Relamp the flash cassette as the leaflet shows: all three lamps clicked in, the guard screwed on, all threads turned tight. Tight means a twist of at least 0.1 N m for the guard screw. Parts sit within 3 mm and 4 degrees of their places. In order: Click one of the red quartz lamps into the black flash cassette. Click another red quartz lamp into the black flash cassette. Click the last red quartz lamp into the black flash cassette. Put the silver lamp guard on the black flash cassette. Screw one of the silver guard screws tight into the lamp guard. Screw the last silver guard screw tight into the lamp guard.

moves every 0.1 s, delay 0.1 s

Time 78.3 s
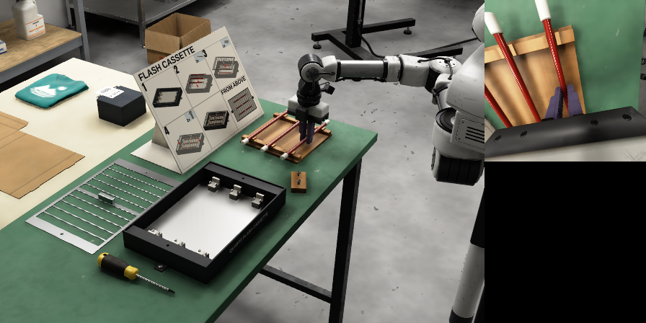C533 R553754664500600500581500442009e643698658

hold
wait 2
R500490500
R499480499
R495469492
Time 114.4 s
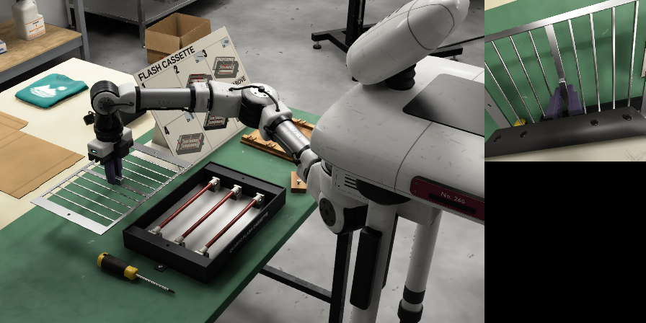C533 R431738586500600501554500584012e521690604

R543499472
R544498472
R545499473
R546499477
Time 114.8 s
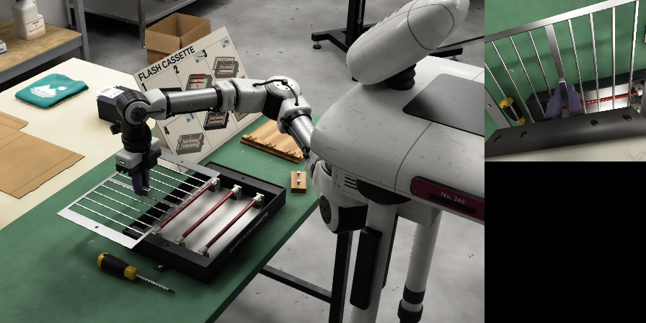C533 R447738576500600501554499584012e530689608

R548499484
R550498494
R550499502
R546502506
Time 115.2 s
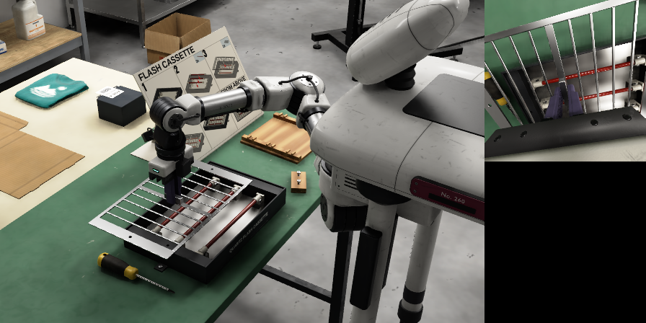C533 R470738569500600501554499584012e551688613

R539505507
R526507505
R513508503
R505505501500499500500
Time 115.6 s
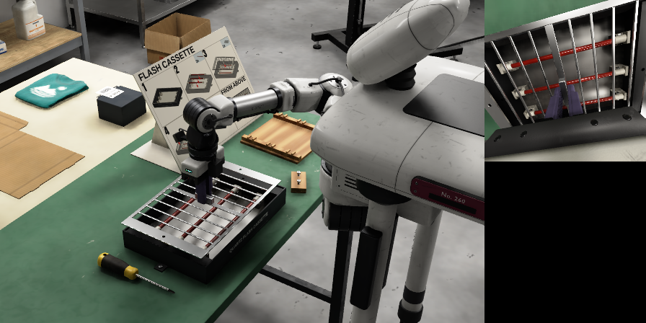C533 R484740571500600500554500584012e563691614

hold
hold
hold
R498498499499501501500
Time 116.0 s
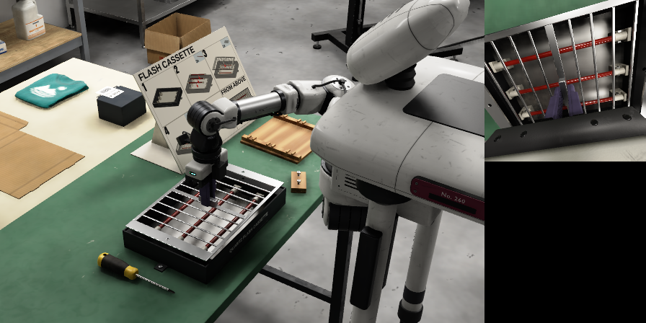C533 R485742571500600500553500585012e564692614

R497499498499501503500
R498501499
R500503500500500502500
R503503500
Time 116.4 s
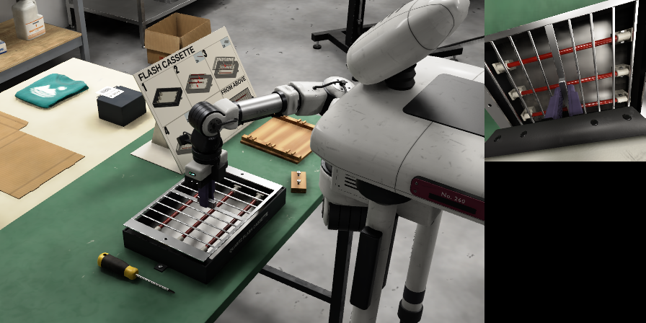C533 R484743571497600500554502584012e565693615

R504502500
R503501501
R501502501500500499500
R500503500500500497500
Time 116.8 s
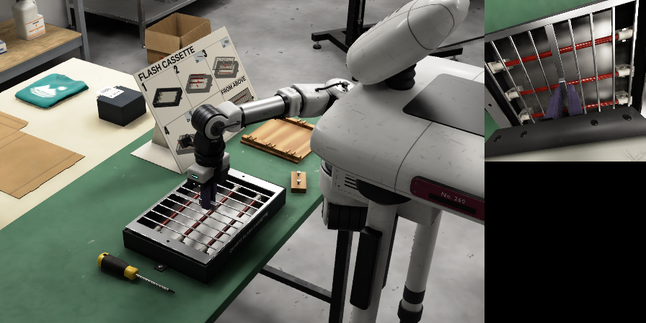C533 R485744571497600500554502584012e566694615

R500503500500500497500
R499501500
hold
R499499500
hold
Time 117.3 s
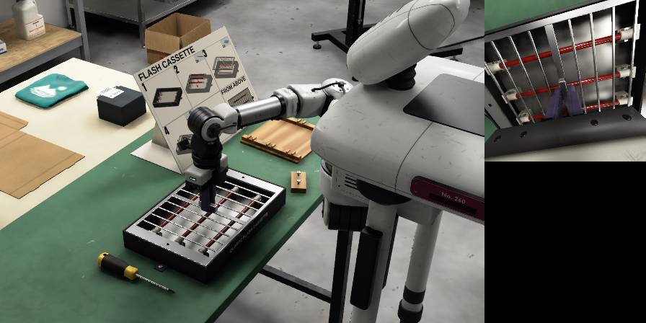C533 R485745571500600500554500584012e564694615

hold
R500500500500500500514
hold
hold
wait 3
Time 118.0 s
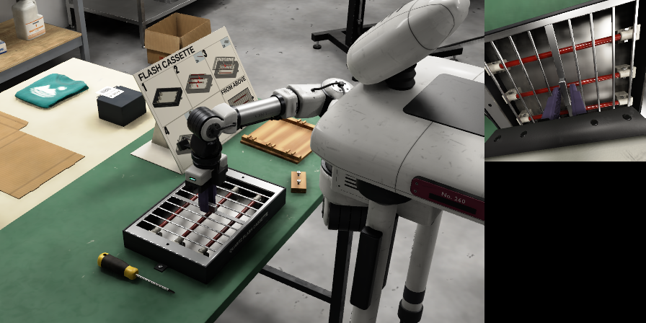C533 R485745571500600500554500584026e564694615

R500499500
R501491500
R504484502
R518485511500502500500
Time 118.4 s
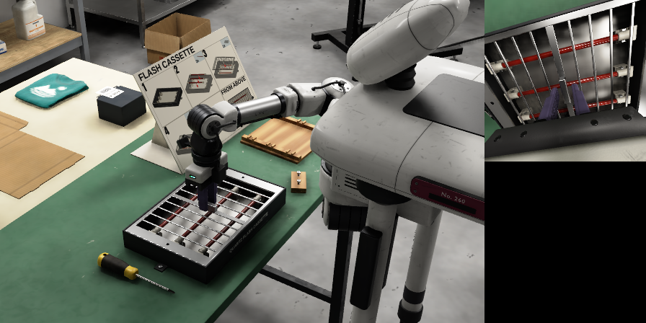C533 R485742571500600500554500584026e565692614

R533491522500504500500
R542496528500504500500
R545499529500504500500
R546500530500504499500e561501482
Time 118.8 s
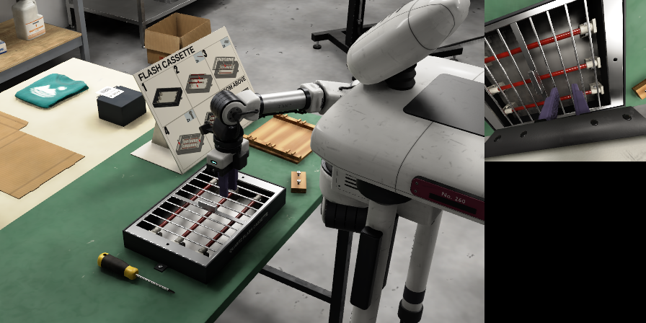C533 R502739582499600500558501581026e587695611

R546500530500504499500e560491475
R546500530500504499500e555497473
R546500530500504500500e550508472
R546502530500503500500e547503468
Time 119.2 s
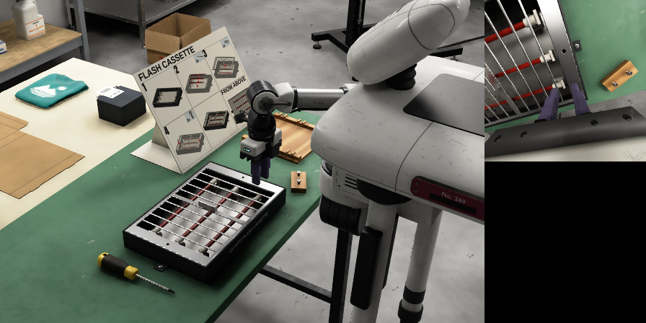C533 R522739595499600500563501578026e612695600

R545505529500503499500e544494465
R540512526500503499500e535502470
R534517522500503500500
R523516516
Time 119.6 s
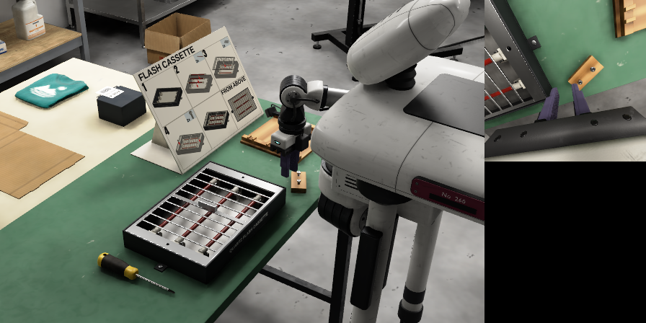C533 R540744607499600499566501575026e627698587

R513511509
R505506504501500499500
hold
R500500500
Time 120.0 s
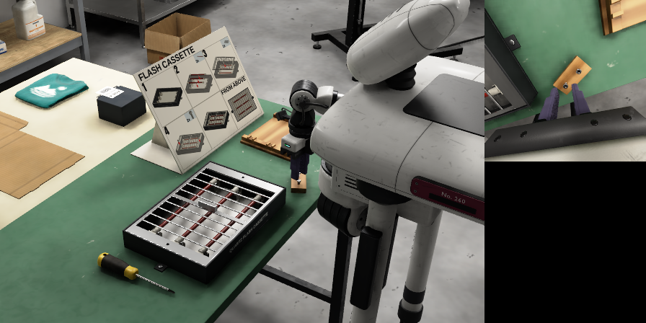C533 R543747609500600500567500575026e630700585

hold
R500501500
R500506500
R500510500
R501511500
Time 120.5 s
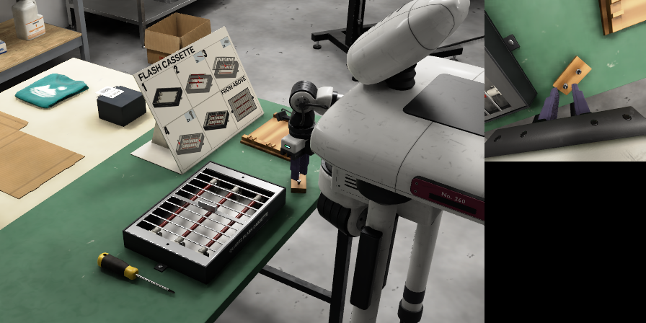C533 R543749609500600500567500575026e630701585

R501510500
R500506500
hold
hold
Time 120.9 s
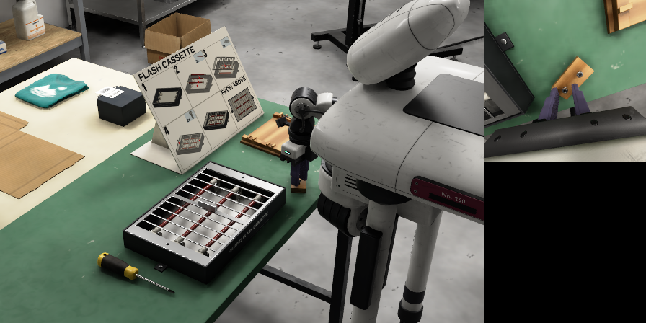C533 R543752609500600500567500575026e630702584

R500500500500500500474
hold
hold
hold
hold
